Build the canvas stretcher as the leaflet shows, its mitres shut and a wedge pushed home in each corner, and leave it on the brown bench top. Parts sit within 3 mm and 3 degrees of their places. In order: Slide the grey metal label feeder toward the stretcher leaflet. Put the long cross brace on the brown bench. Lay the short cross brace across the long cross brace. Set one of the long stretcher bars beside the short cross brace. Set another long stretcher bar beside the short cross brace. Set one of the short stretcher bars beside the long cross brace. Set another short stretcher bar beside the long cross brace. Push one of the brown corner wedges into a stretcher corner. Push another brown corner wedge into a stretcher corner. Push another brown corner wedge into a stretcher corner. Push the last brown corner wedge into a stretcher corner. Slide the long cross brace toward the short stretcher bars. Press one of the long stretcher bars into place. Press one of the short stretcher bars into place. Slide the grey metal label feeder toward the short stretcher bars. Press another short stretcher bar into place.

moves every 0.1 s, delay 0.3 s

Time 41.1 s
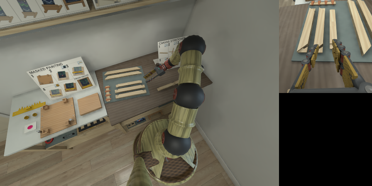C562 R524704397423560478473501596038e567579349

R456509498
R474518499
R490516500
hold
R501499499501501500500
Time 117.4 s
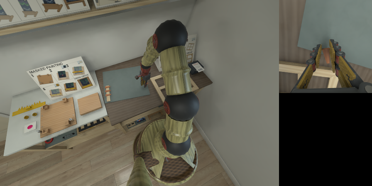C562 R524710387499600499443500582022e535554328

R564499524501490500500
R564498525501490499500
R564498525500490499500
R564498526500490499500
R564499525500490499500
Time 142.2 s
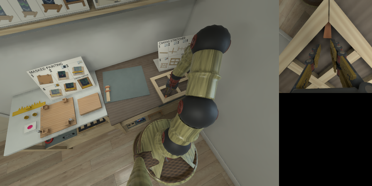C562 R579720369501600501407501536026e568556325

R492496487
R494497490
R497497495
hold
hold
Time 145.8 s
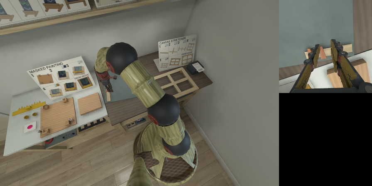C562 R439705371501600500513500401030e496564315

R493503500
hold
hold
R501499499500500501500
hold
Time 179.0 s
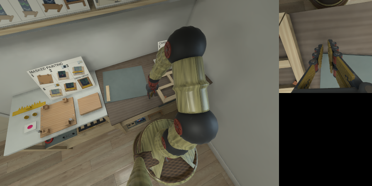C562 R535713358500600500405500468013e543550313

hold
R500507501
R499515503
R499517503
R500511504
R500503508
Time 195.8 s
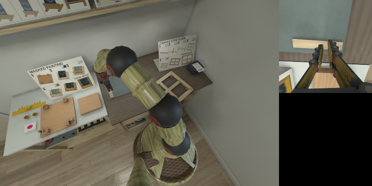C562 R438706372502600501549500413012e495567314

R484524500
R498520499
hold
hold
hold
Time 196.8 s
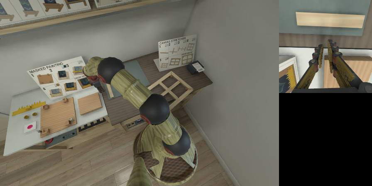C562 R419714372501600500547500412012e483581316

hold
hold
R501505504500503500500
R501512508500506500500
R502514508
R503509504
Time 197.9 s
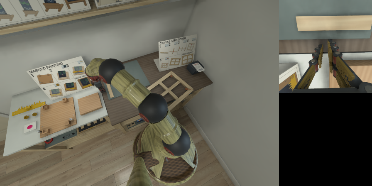C562 R420720375501600500542500409012e482585319

R521498496500497500500
R520498496500497500500
R519498496500497500500
R519498495500497500500
R519498496500497500500
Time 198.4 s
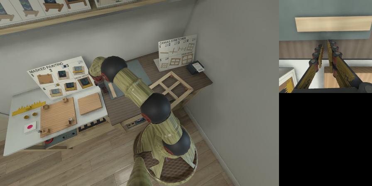C562 R427720374500600500545500411012e486581319

R520497496500497499500
R520497496500497499500
R519498495500497500500
R519498496500497500500
R519498496500497500500
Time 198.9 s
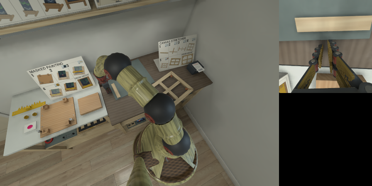C562 R436720373500600500550500413012e490577319

R519498496500497499500
R514498497
R508498498
hold
hold
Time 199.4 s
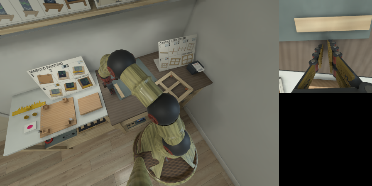C562 R445720371500600500554500416012e494573318

hold
R508498498500498500500
R514498496500497500500
R518498495500496500500
R518498495500496500500
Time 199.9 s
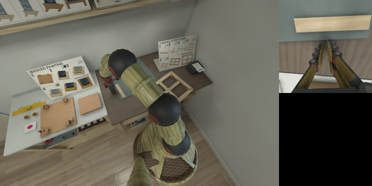C562 R446720371501600500555500416012e495573318

R517498495500497500500
R517499495500497500500
R517498494500497500500
R517498495500496500500
R517498495500496500500
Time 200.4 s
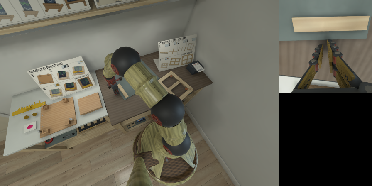C562 R454720369500600500560500420012e498570318

R517498496500497500500
R513499496
R507498498500499500500
R503498499
hold
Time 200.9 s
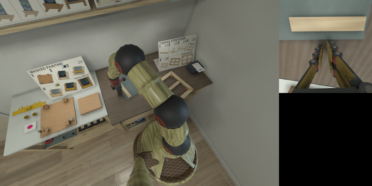C562 R462720367500600500564500424012e502567317

hold
R498498497
R496494495
R496479495
R498464499500502500500
R499463510500513500500
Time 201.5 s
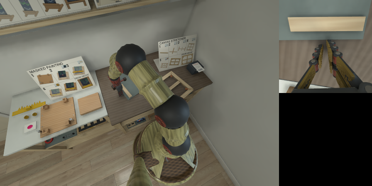C562 R462720366500600500565500424012e503566317

R500473520500527500500
R499486530500540499500
R498493536500547499500
R499497538500551500500
R499496538501551500500
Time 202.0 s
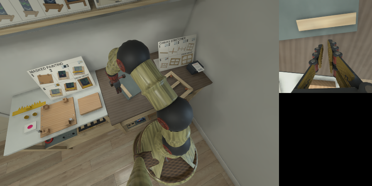C562 R460707369500600501551501414012e505560314

R499495537501551500500
R499496537501551500500
R499500534501548500500
R499507529501541500500
R500518518501525500500
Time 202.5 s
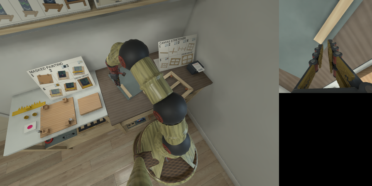C562 R459705387501600500468500405012e505566322

R501526507
R502520500
hold
R501497499
R502497498500500500500
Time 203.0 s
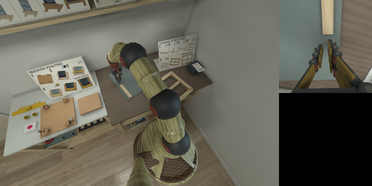C562 R459712399501600500422500437012e504576330

hold
hold
R502502499
R503506497
R504508496
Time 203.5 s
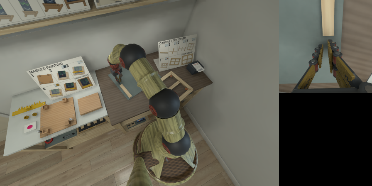C562 R459714400501600500422501437012e503577331

R504507496
R504503496
R505500494
R506497493
R506498493
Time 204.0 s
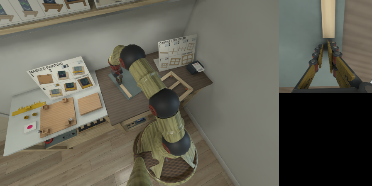C562 R460717399501600500422501437012e503578332

R506499494
R504499496
hold
hold
hold
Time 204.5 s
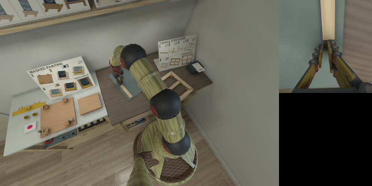C562 R462718396500600501422501437012e504577330

R499498502
R497494505
R498479504
R506465500
R526466490
R547480482
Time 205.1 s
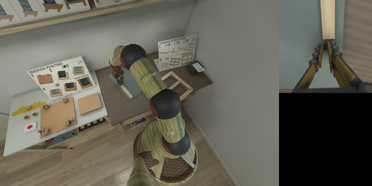C562 R461717397501600500422500437012e504577331

R560493477
R564496477
R564498476
R565498476
R565498476
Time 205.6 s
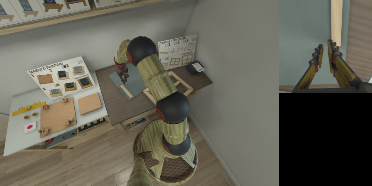C562 R476707392500600501422500437012e514564325

R565497476
R565497475
R565497475
R564498476
R564498476
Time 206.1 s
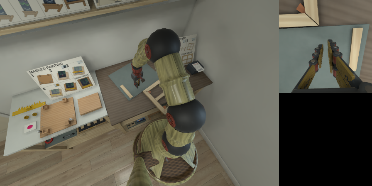C562 R508706381500600501422500437012e530554319

R565498476
R565498477500500500500
R565498476
R565498476
R564498476
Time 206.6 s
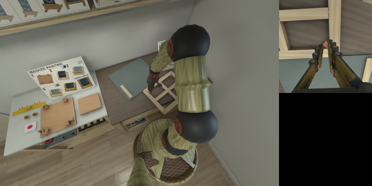C562 R539706369500600501422500437012e546548312

R564498477
R564498476
R564497477
R564498477
R563499477
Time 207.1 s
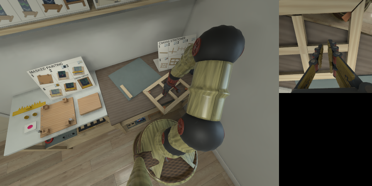C562 R571705358499600501422499437012e562545306

R559502478
R552506481
R534518488
R516527494
R503522498
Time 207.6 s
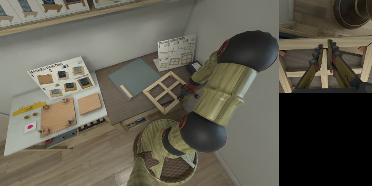C562 R602705347499600501422499437012e577545301

hold
hold
R499498498
hold
hold
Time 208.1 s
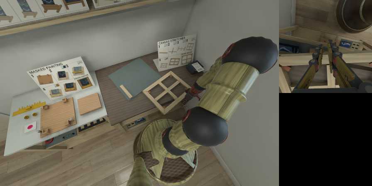C562 R611714343500600500422500437012e584551304

hold
R498499499
hold
hold
hold
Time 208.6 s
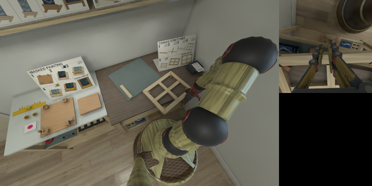C562 R612714344500600500422500437012e584551305

R499503500
R499508502501500500500
R499511502
R499509502
R498506502501500499500
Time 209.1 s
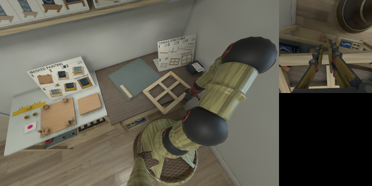C562 R611715344500600500422500437012e585552306

R497503502
R497501502
R498499501
R498499501
R498498501
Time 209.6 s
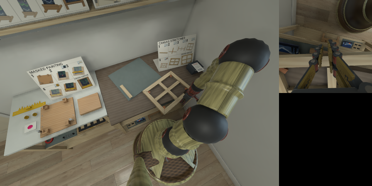C562 R610720345501600501423502437012e586555308

R497498502
hold
hold
hold
R501498497
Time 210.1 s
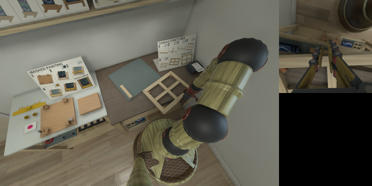C562 R609720347501600501422502437012e585555309

R503495495
R503481495
R502466499500501500500
R504464514500510500500
R506474530500521500500
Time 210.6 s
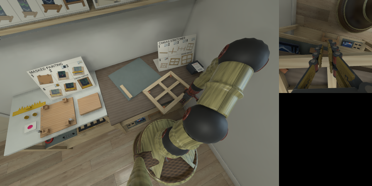C562 R610719345501600501423502437012e585555309

R511487547499532501500
R513494557499538501500
R515497561499541500500
R514496560500542500500
R513496559501542500500
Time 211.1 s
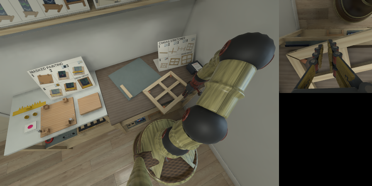C562 R614707360501600501406501465012e583550308

R513496559501541499500
R514496560501541499500
R514497559501541500500
R513501554501538500500
R510507545501532500500
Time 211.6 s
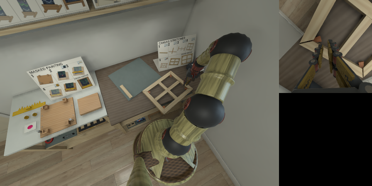C562 R621706390501600499406501535012e586560323

R506518527501520499500
R502525510
R499520499
R499507498502500500500
hold
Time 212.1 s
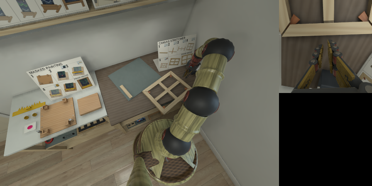C562 R626711411500600499436501577012e589575336

hold
hold
hold
hold
R499497498
R499497497
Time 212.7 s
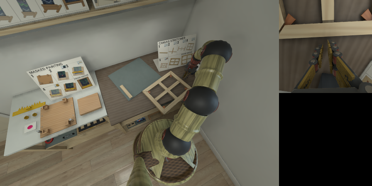C562 R626715411500600500437500577012e590578338

hold
hold
hold
R500507499
R499514498500500499500
R498515497
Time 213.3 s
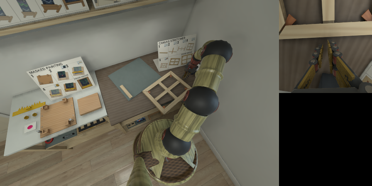C562 R626715411500600500437500577012e590577338

R497506498501500499500
R496500496
R495498495
R496497496
R496498497
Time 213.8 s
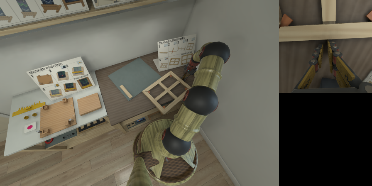C562 R625720410501600501437500577012e590580339

R496498497
hold
R498498497
hold
hold
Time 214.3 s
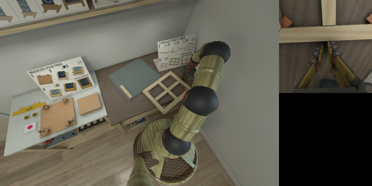C562 R624720409501600501437500577012e590579338

hold
R502498501
R504494503
R504478503
R502460501500500500540
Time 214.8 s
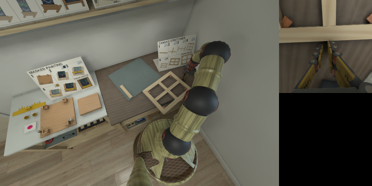C562 R624720409501600501437500577012e590579338

R501448501500500500540
R502449500500501501540
R508461504497510504540
R516474507494519508540
R522485510493526512540
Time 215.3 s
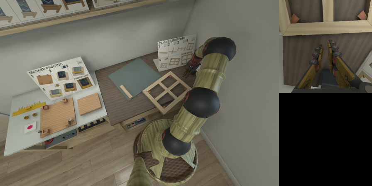C562 R625705410501600501437500577012e589572335

R525489511494529514540
R525491509495530515540
R525492508496530515540
R524494507498530515540
R525496508500530515540
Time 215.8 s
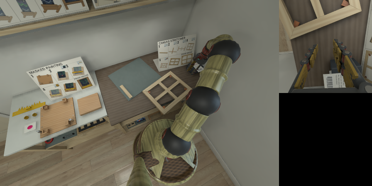C562 R634695414483598495469500595047e596576336

R525497508502530515540
R525499507503530515540
R524499506505531515540
R523501505506531514536
R523502505508530513500
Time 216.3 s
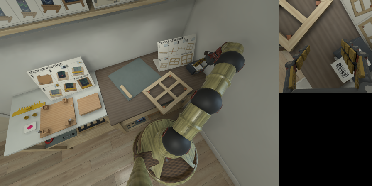C562 R646693419458591508520500598092e612590336

R522503506509530513500
R521505506511531512500
R521506506512531511500
R521507505513530509500
R519507505512528507500
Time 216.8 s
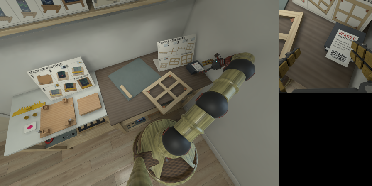C562 R658694423451576542566500575132e623594329

R512505502508519504500
R505502500504509502500
hold
hold
hold
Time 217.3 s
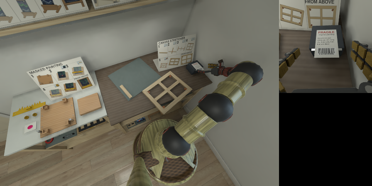C562 R666698426466560572591500542132e625592322

R495506506
R491515515
R487522521499501500500
R489520522500501499500
R488518521
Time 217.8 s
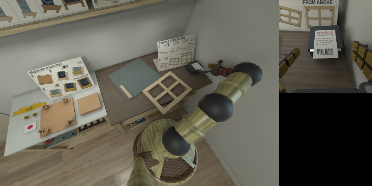C562 R666700428467560573591500541132e626592322

R489518522
R488518523
R489517522
R491511516
R495505508
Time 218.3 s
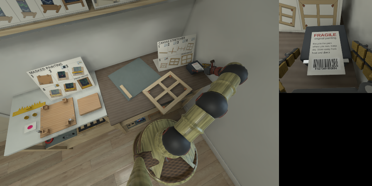C562 R660711439467560573591500541132e624603329

R498500501
hold
hold
R499498499500500500476
hold
